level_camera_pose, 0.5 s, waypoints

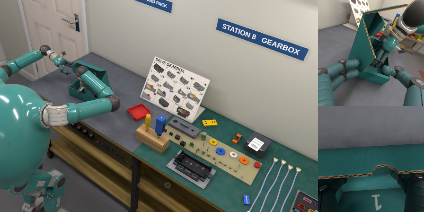R -365 1251 1545, 9 97 24, -89 -3 45, 92, tips 0 -55 146, 12 53 147, -12 54 147. L -485 1135 1638, 82 45 -36, -29 -22 -93, 47, tips 0 32 130, 12 -31 131, -12 -32 131. Base. Camera 1273, 6 64 76, 100 -9 0
R409813636509597524411497545092t500500500i500500500m500500500 L379784659582545464471478407047t500500500i500500500m500500500 B500500500

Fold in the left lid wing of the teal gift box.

R409816636508597523411497545096t500499500i500506500m500501500 L392782655586548481489481402044i500502500m500503499
